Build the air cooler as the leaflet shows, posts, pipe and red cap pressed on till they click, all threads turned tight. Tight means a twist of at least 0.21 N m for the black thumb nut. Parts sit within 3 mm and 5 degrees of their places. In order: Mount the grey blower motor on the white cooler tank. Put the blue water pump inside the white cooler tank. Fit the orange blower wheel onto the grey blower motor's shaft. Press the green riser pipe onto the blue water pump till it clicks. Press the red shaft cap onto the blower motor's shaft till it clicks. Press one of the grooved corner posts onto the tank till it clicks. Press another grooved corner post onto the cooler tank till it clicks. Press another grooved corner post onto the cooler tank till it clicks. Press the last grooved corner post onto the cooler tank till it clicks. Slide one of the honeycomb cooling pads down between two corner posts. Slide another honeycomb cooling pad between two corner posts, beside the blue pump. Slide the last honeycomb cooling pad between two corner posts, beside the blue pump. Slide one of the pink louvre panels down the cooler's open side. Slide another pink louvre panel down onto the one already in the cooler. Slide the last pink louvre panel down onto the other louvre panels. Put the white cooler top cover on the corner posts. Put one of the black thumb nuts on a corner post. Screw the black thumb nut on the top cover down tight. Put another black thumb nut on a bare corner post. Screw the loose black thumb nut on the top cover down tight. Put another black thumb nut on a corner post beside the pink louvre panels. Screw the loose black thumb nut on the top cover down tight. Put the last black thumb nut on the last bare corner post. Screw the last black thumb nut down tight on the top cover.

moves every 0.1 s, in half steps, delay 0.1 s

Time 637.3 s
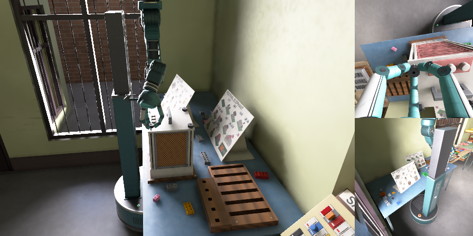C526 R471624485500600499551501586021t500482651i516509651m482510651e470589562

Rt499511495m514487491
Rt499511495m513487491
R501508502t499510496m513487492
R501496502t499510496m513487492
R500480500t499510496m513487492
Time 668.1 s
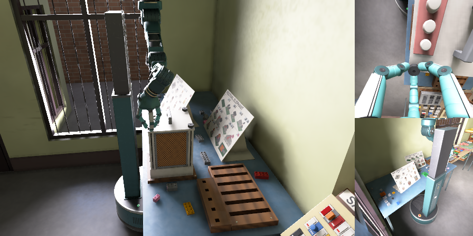C526 R470626485500600500596500473024t500480652i518510652m482510652e475569545

R500498500500488500500t500498500i501501500m498501500
R500500500500456500500t500497500i502501500m498501500
R500500500500424500500
R499500503500408500500
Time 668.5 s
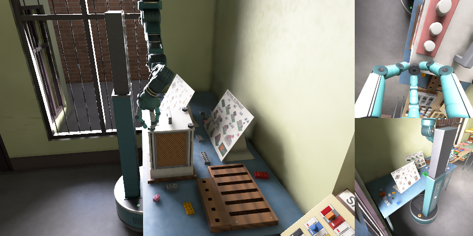C526 R470626485500600500600500501030t500477652i520511652m480512652e475575549

R501500502500406500500
R499502503500404500500
R498500501500404500500t500499500i501501500m499501500
R498500501500404500500
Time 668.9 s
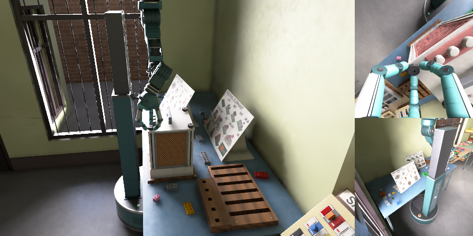C526 R470626485500600501577500564031t500476652i520512652m479512652e473586558

R500500500500404500500t500499500
R500500500500404500500i501501500
R498500501499410498500t500499500
R498500501497444499500
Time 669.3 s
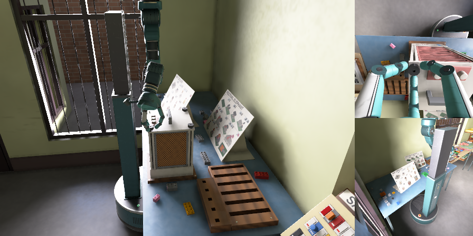C526 R470625485500600500520500598033t500475652i521512652m479512652e468591563

R498500501500478500500
R500500500500496500500
hold
hold
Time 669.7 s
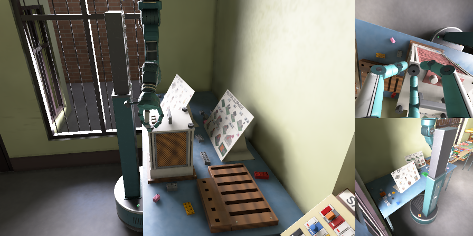C526 R470626485500600500510500599034t500475652i522513652m479512652e467592564

Rt500502500i498499500m502499500
R498500501500502500500t500504500i497498500m504498500
R500500500500506500500
R501500502500514500500t500504500i496498500m503498500
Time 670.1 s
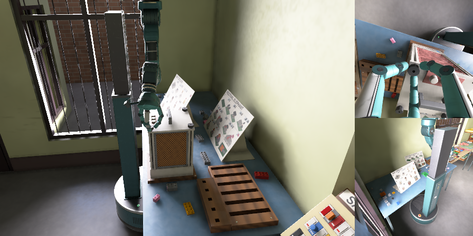C526 R470626485500600500512500599028t500478652i519511652m481511653e467592564

R501500502500542500500t500501499i497498499m504498498
R500500500500574500500t500505497i493496496m509495495
R500500500500592500500m508495496
R499500498500596500500t500505498i496497497m505497497
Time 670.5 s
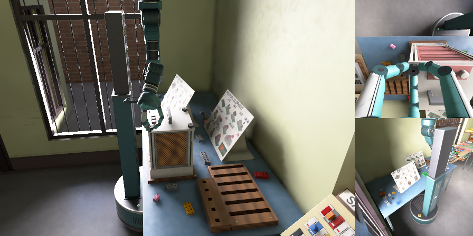C526 R470626485500600500553500584023t500479651i516510651m483510651e470590562

R500498500501596502500t500505498i495497497m507496497
R500498500501596502500t500506498i493495497m508495496
R500498500500596500500t500507497i491494496m510494495
R498498501500596500500t500509496i490493495m511493494
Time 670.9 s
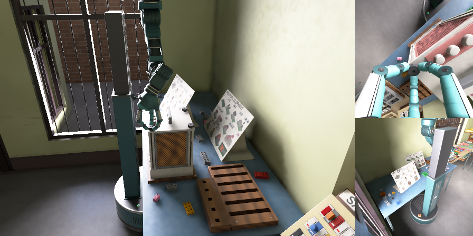C526 R470626485500600500595500531023t500480651i516510651m483510651e475581554

R498498501500596500500t500507497i491494496m510494496
R498498501500588500500t500506498i493495497m508495497
R498496501500556500500i493495497
R498498501500524500500i493495496m508495496
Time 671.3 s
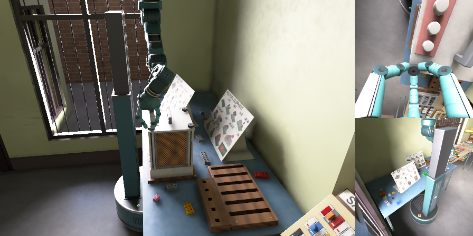C526 R470626485500600500597500474023t500480651i517510651m483510652e475569545

R498498501i493495496
R498498501500500500500i493495496
Rt500504498i494496497m506496497
R498498501500498500500t500501499i498499499m502499499
Rt500499500i501500500m499500500
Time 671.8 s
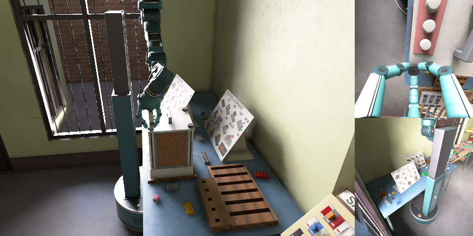C526 R470626485500600500596500472023t500480651i517510651m483510652e475569545

R498498501500496500500t500499500i501501500m499501500
R500498500500488500500t500498500i501501500m499501500
R500500500500456500500m499501500
R501500502500424500500t500499500i501500500
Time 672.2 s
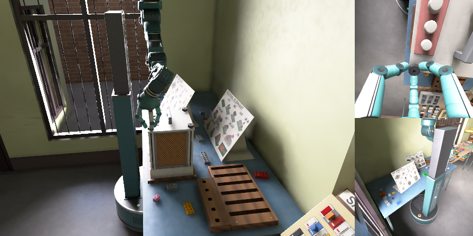C526 R470626485500600500598500479027t500478651i519511651m481511652e475571547

R501502502500408500500
R501500502500406500500
R499500503500404500500
R498500501500404500500m498501500
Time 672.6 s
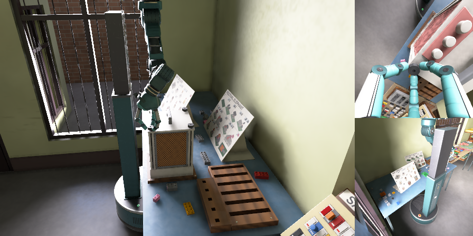C526 R470626485500600500591500542028t500477651i519511652m481511652e474584556

R498500501500404500500t500499500i501501500
R498500501500404500500t500498501i502501501
R498500501500404500500m499501500
R498500501499412498500
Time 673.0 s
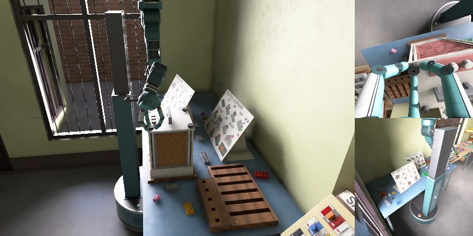C526 R470626485500600501543500590031t500476652i521512652m479512652e469590563

R500500500497444499500
R500502500500478500500
R500500500500496500500
R500500500t500499500
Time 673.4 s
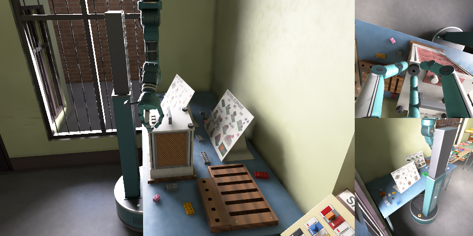C526 R470626485500600500510500599033t500475652i521512652m479512652e467592564

hold
Rt500502500i498499500m502499500
Rt500505500i496498500m504498500
R498500501500502500500
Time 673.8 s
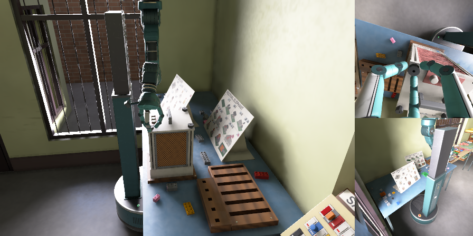C526 R470626485500600500510500599029t500477652i520511652m480512652e467592564

R500500500500504500500t500501500i499499500m501500500
R500500500500512500500t500503499i495497498m505497498
R500500500500542500500t500507497i491495495m510494495
R500500500500576500500t500505498i493496497m507496497
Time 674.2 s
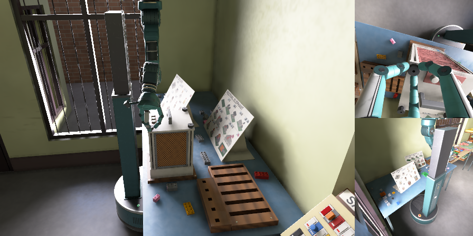C526 R470626485500600500523500597023t500480652i516509652m482510652e468591564

R500500500500592500500t500505498i493496497m508496497
R500498500500596500500t500506497i492495496m509495496
R500498500501596502500t500508497i490494495m511494495
R500498500501596502500
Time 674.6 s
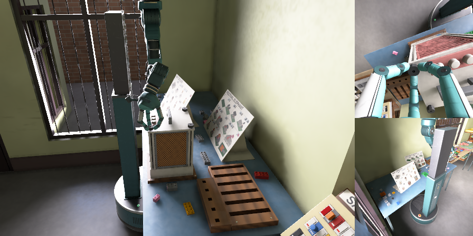C526 R470626485500600500579500562023t500480652i516509651m482510652e473586558

R500498500500596500500t500509496i489493494m512493494
R500498500500596500500t500510495i487492493m514492493
R500498500500596500500t500508496i489493494m512493494
R500498500500590500500t500506497i491495495m509494495
